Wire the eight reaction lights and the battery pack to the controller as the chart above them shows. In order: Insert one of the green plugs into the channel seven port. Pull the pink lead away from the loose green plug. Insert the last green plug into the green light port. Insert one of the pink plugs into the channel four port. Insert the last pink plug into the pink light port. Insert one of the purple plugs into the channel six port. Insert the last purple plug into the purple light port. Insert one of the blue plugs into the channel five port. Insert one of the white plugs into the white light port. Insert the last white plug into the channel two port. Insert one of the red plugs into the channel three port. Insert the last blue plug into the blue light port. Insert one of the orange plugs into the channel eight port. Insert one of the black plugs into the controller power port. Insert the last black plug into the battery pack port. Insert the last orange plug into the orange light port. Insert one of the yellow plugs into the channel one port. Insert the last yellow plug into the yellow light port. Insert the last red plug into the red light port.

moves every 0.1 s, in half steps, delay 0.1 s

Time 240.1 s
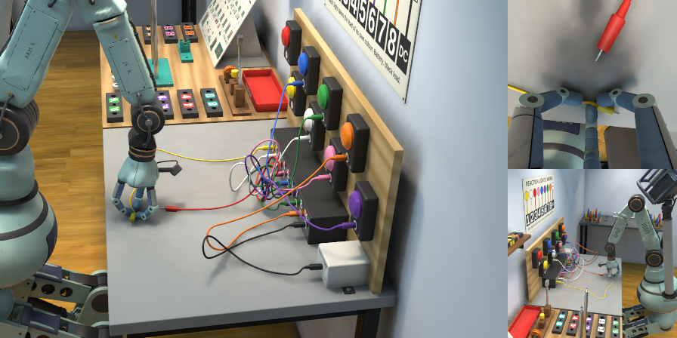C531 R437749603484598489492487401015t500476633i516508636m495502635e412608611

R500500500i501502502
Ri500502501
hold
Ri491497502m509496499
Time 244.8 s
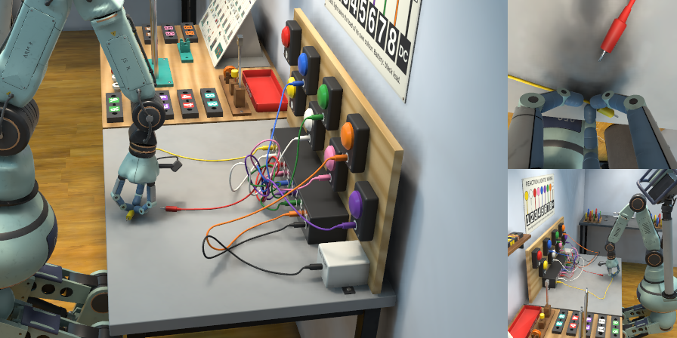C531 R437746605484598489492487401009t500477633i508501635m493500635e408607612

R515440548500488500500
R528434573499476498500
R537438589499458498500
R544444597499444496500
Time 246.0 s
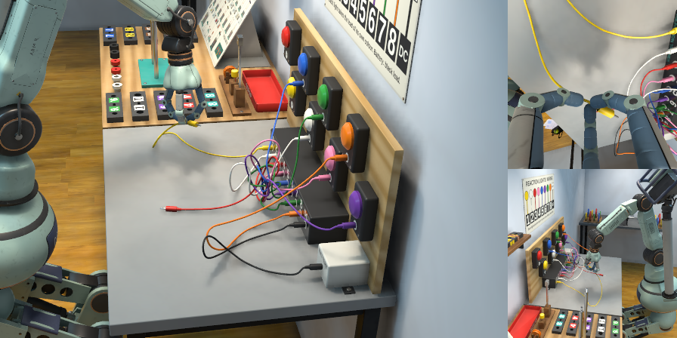C531 R468715661511598486586483452009t500477633i508501635m493500635e405607622

R581494586507436495500
R585498580507436495500
R595508572507434495500
R601516559505438496500
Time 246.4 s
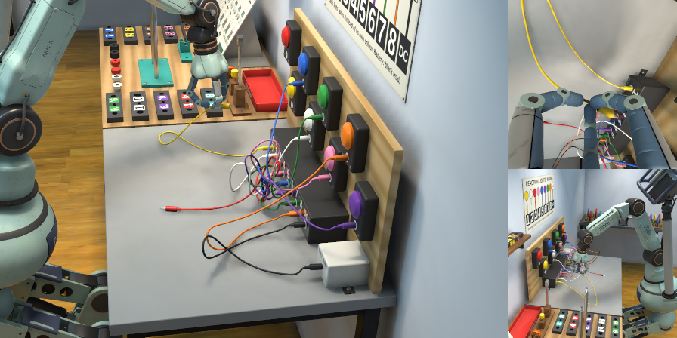C531 R486715679518598497598482498009t500477633i508501635m493500635e416614631

R608522546506454498500
R613526535506472498500
R599520523
R579510516501498497500
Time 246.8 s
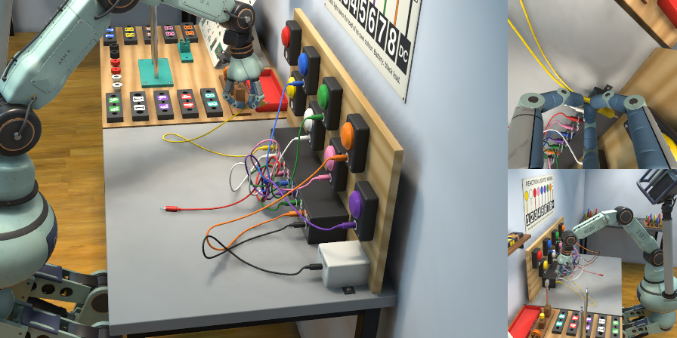C531 R509719688518598503596482520009t500477633i508501635m493500635e431628639

R553504509
R534504504
R518502502
hold
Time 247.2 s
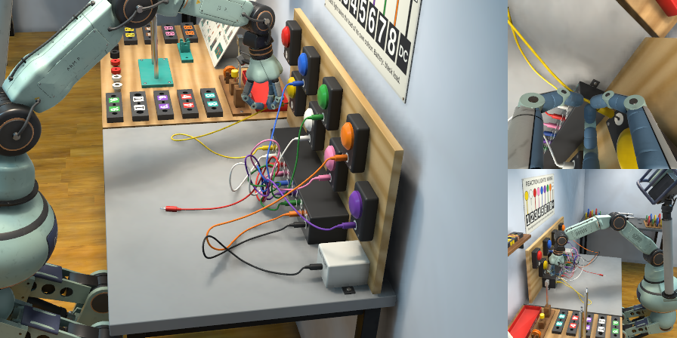C531 R517720690519598503596481520009t500477633i508501635m493500635e436634642

R500500500
hold
hold
hold
R503506497
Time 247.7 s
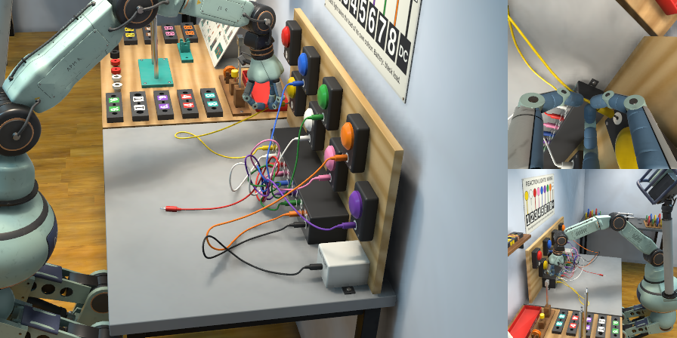C531 R517720690519598503596481520009t500477633i508501635m493500635e436634641

R507510491
R512512491
R512508493
R513508495
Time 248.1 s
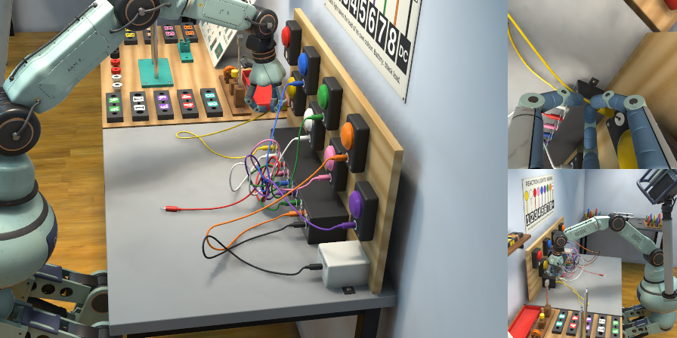C531 R519722688519598503596481520009t500477633i508500635m493499635e437636641

R513506495
R510500498
R507490502
R506484504
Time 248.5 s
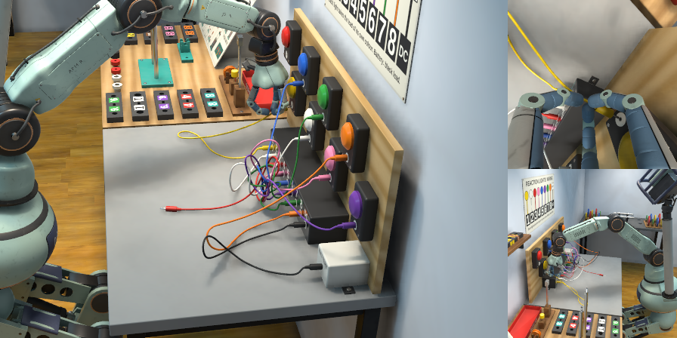C531 R520722688519598503596481520010t500477633i508497634m493496634e438637641

R509484505501500497500
R510484505502500493500
R514482503504500488500
R520486503506500478500m511506496
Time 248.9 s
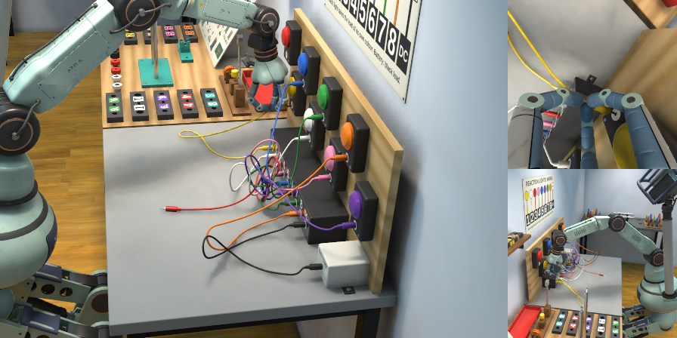C531 R520719689522597504595477520012t500476633i508495634m493494633e436634641

R525492503506500472500i487505494
R531496503507500467500i487506494m511507496
R534498506507500467500
R538496509506500476500
